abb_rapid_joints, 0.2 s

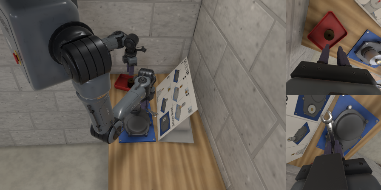R joints 4 -1 -26 89 -14 -92 121, 418 -57 969, 4 -1 -100, -99 -16 -3, 12. L joints 17 -3 8 77 -61 -97 -141, 500 203 994, 0 0 -100, -26 -97 0, 28. Torso joints 760. Base. Camera -156 -711 1879, 47 55 -69, 80 -59 7
T_ROB_R: MoveAbsJ [4.2,-0.8,-25.8,89.3,-14.3,-92.1,120.8], vmax, fine, tool0;
T_ROB_R: g_MoveTo 12.2;
T_ROB_L: MoveAbsJ [17.2,-3.4,8.4,76.5,-60.8,-96.5,-141.5], vmax, fine, tool0;
T_ROB_L: g_MoveTo 27.8;
Set_torso [759.8];
Set_base [0.0,0.0,0.0];

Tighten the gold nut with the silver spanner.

T_ROB_R: MoveAbsJ [1.7,-0.4,-27.2,91.9,-9.2,-94.3,127.2], vmax, fine, tool0;
T_ROB_R: g_MoveTo 0.4;
T_ROB_L: MoveAbsJ [16.7,-3.4,8.4,76.8,-60.9,-96.5,-141.4], vmax, fine, tool0;
Set_base [-0.1,0.1,0.0];
